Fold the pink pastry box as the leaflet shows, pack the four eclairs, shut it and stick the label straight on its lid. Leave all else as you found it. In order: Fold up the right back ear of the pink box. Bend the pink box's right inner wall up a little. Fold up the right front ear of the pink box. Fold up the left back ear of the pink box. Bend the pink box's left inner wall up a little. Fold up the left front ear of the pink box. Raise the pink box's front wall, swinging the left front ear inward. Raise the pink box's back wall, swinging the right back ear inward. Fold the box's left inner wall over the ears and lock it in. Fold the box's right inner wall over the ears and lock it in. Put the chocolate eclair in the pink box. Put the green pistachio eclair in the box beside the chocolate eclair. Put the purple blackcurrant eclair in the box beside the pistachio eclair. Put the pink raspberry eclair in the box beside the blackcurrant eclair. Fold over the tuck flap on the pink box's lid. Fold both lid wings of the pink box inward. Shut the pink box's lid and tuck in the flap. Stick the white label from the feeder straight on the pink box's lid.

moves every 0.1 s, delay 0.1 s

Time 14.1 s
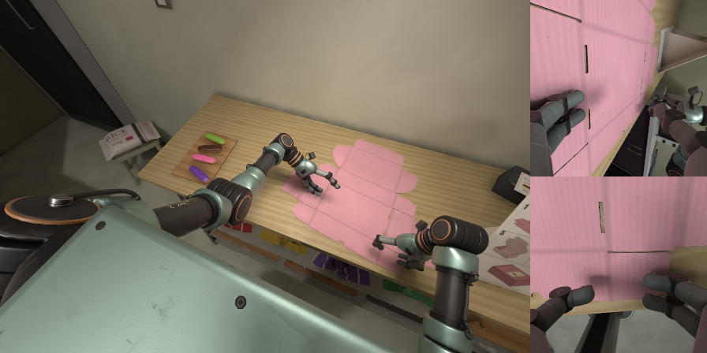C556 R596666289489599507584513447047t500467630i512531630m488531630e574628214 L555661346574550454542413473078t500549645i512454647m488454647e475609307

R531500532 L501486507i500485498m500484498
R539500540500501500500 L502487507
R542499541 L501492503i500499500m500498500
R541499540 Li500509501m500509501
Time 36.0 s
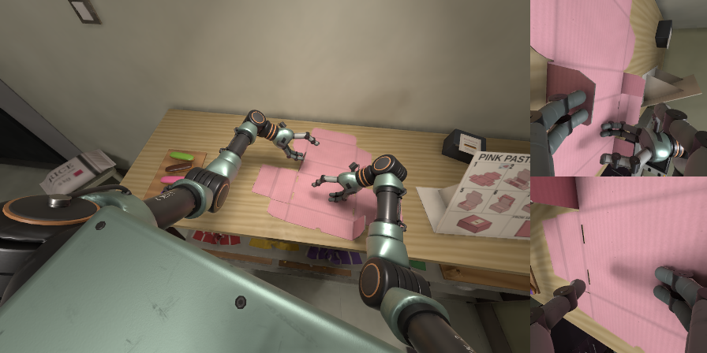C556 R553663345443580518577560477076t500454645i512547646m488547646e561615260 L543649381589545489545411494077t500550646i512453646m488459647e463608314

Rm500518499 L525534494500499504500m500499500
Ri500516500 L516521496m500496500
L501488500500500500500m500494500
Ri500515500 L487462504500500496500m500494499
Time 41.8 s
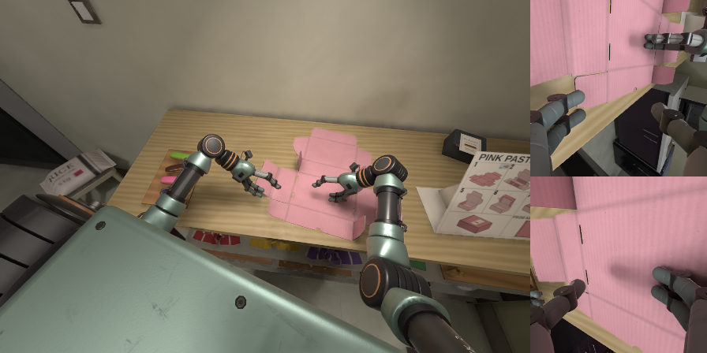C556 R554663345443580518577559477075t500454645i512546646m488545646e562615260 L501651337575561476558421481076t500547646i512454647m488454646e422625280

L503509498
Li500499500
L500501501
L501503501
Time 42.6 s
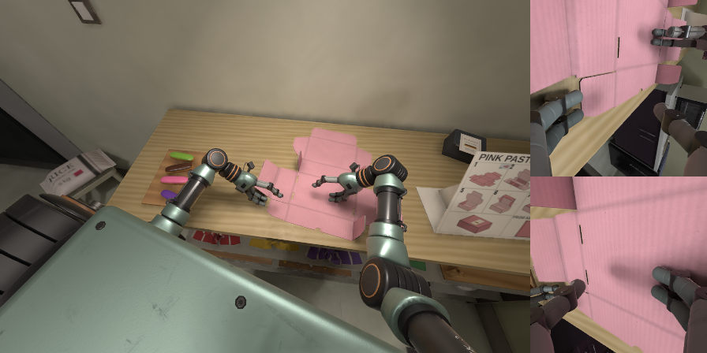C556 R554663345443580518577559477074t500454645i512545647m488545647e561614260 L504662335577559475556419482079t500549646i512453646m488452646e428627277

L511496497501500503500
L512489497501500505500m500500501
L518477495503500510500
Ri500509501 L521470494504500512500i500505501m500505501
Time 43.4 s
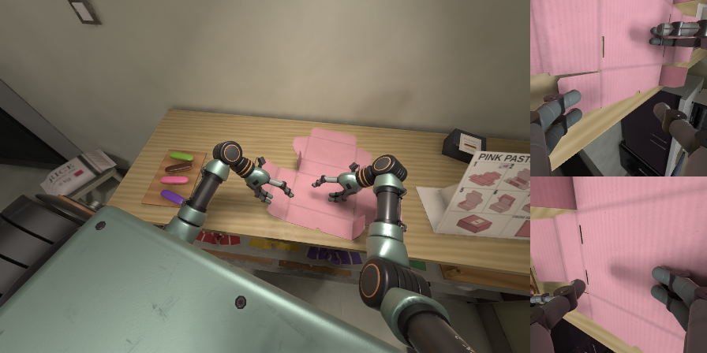C556 R553663345443580518577560477073t500454645i512544647m488544647e560615260 L507654334569569478565427479079t500549646i512453647m488453647e430628278

L500525501497500491500i500498500m500498500
Rm500518499 L513509497498500493500
Ri500510500 L519484495498500494500
L523469494498502494500
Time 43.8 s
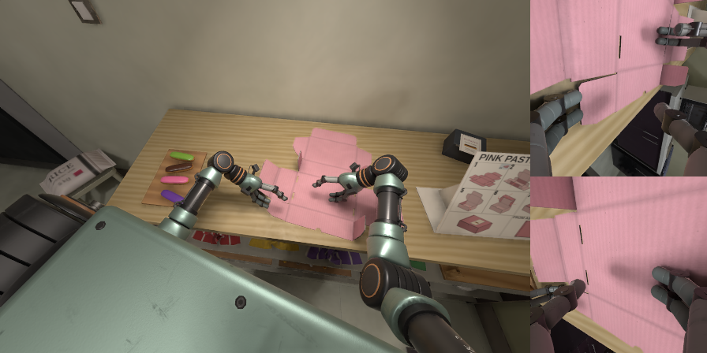C556 R555663345444581518577559477075t500454645i512546647m488546647e562614260 L508661334576560476558420481084t500549646i512448646m488448646e431628276

Ri500508500 L528464493497505490500i500507501m500506501
Ri500507500m500514500 L534469492495508486500i500510501m500509501
Ri500505500m500512500 L539481490494509483500i500512502m500510501
Ri500504500m500511500 L537493490493509484500i500508501m500505500
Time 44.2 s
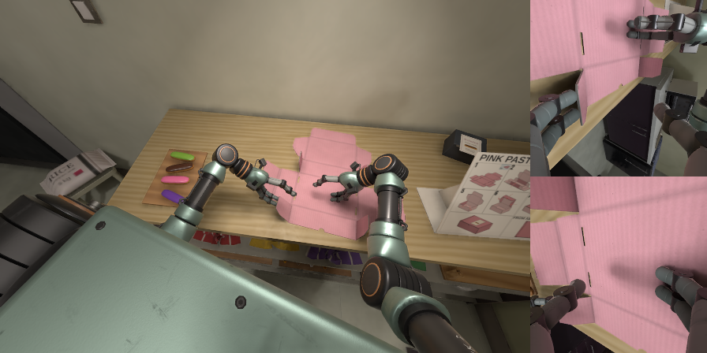C556 R555663346444581518578559478078t500454645i512548647m488549646e562614260 L518648331581549467546413482081t500549646i512450646m488451647e439629279

Rm500512500 L532506490494508486500i500505501m500501500
Ri500506500m500512501 L528517492495507489500m500498500
Ri500506501 L522530494497505493500
L516532496498503495500i500499500
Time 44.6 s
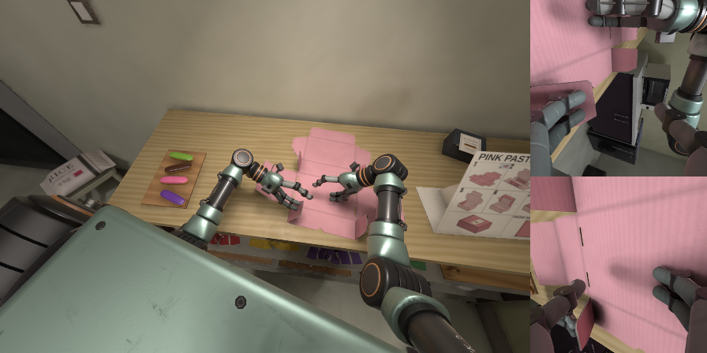C556 R554663345444581518578559478075t500454645i512546646m488546646e561614260 L530651326584531455527405485077t500549646i512456647m488453647e450628281

L506509498499501498500
L496477501500499501500i500496499
L488462504502498504500i500496500
Rm500512501 L483462505502497505500i500497500
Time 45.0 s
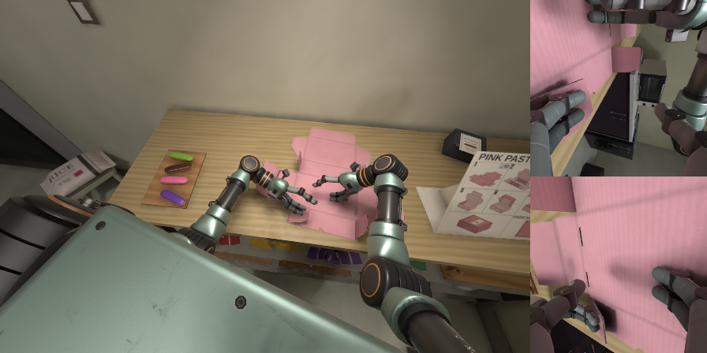C556 R554663345444581518578559478075t500454645i512545647m488546646e561614260 L532650326584529454526404486079t500549646i512455647m488453647e450628280

Rm500512502 L476467508503495507500i500498500
L472473509504495508500
Ri500506500m500511502 L480484506503497505500
L493494502
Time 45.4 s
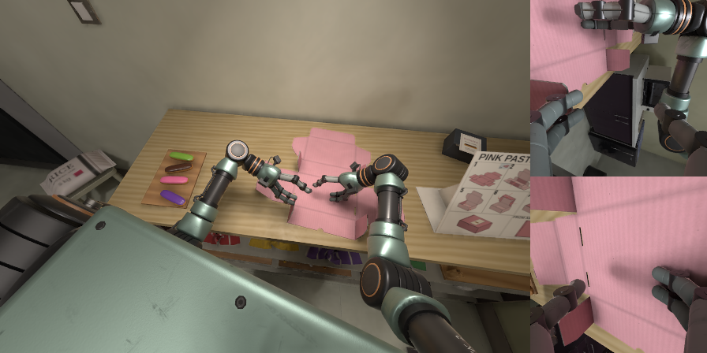C556 R555663345444581518578559478075t500454645i512545647m488546647e561614260 L522638329583541461536409482080t500549646i512452647m488452647e440628281

hold
hold
hold
hold
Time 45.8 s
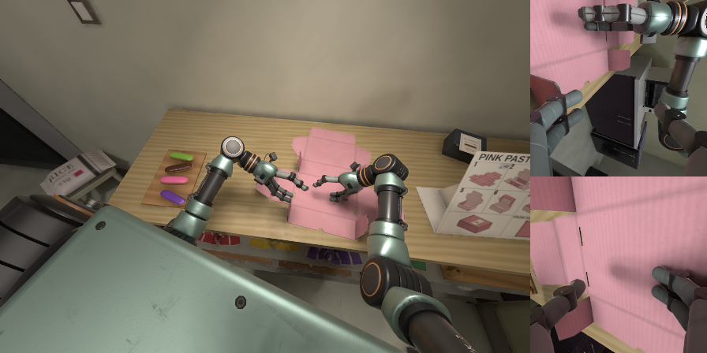C556 R555663345444581517578559478074t500454645i512545647m488545647e561614260 L521637329583541461536409482080t500549646i512452647m488452647e440628281

L501502479499499499500
L503505457499499498500
Rm500511501 L504508445498499497500
L504512450499499497500
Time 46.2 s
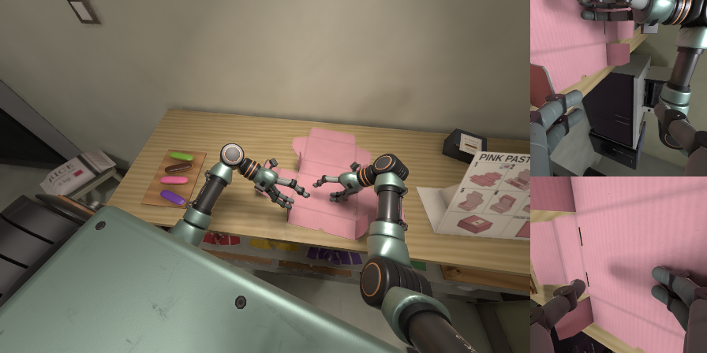C556 R555663345444581517578559478074t500454645i512545647m488545647e561614260 L522639318584539462535408483080t500549646i512452647m488452647e439630267

L503528470
L502542491
L501540507499500500500
Ri500506499 L502524513499500498500
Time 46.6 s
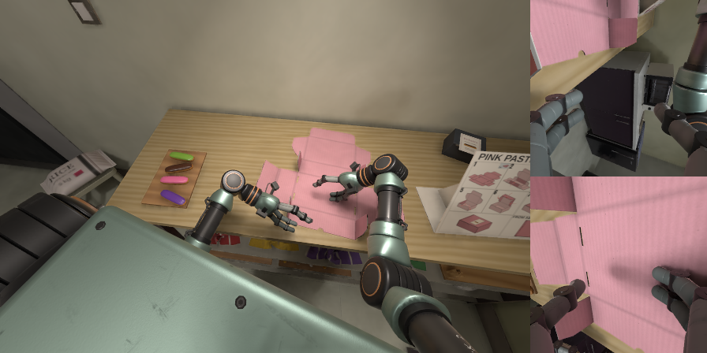C556 R554663345444581518578559478075t500454645i512545647m488546647e561614261 L524651307585537462533407485080t500549646i512452647m488452647e441631258

L502500517498500496500
L503480519497500494500
Ri500505500 L505472523497500493500
L507473528497500493500
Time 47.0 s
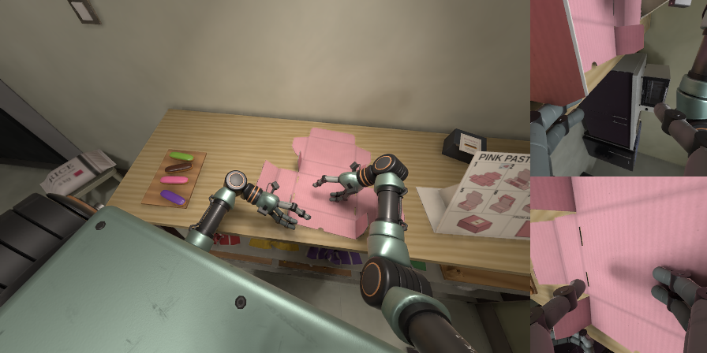C556 R554663345444581518578559478074t500454645i512545646m488544647e561614260 L525650314587529461527404488080t500549646i512452647m488452647e441631266

L508477533497500493500
L509482536498500492500
Rm500515500 L510490536498500492500
Ri500507501m500517500 L510497537498500492500
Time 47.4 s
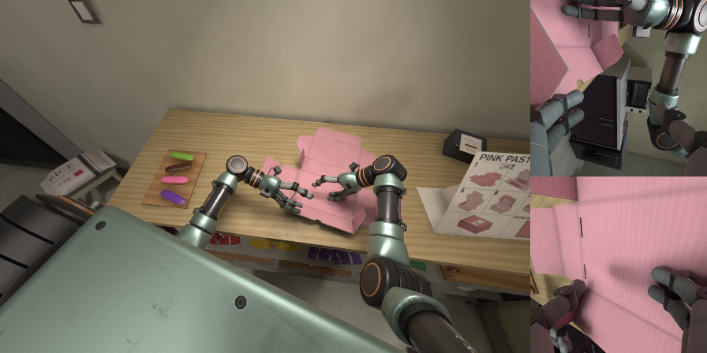C556 R554664346443580519577560479072t500454645i512544646m488541647e561614260 L528641326590518460517402493078t500549646i512455647m488452647e445629279

L509504533498500493500i500495499
Rm500518499 L507509528498500495500i500492499
Ri500508501m500519499 L504515516499500497500i500489499
R498508495t500501500i500507501m500518499 L501519506i500487499
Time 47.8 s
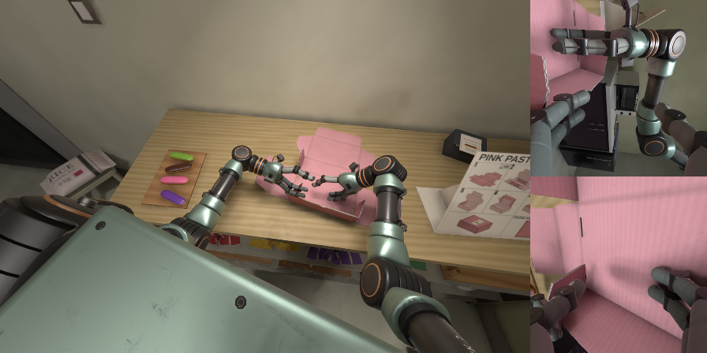C556 R554664346443580519577560479072t500454645i512544646m488542647e561614260 L532640339591510460509400496074t500549646i512459647m488457647e449625290

R506494496498499501500i500507502m500519499 L500518499i500487498m500492499
R516479498497499498500t500504497i500500498m500507497 Li500485498m500487499
R523472505497500493500t500504500i500494499m500496499 Li500482498m500483498
R522475511496500489500t500510500i500487499m500483500 Li500481498m500480498
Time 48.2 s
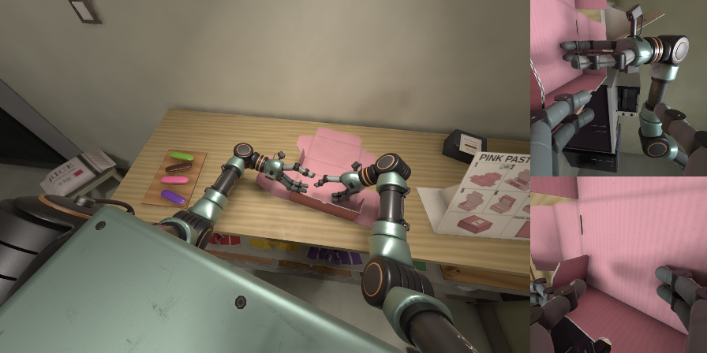C556 R558658345445582516579557478076t500456644i512547646m488552646e564613262 L532641341591511460509401493070t500549646i512460647m488464648e450625291

R520482512496500488500t500515500i500485499m500480500 Li500480497m500478497
R520483513496500487500t500502493i500496493m500494493 Li500480496m500477496
R521484513496500486500m500500493 Li500480496m500476496
R522485513497500486500t500494493i500503493m500503493 Li500480496m500475496
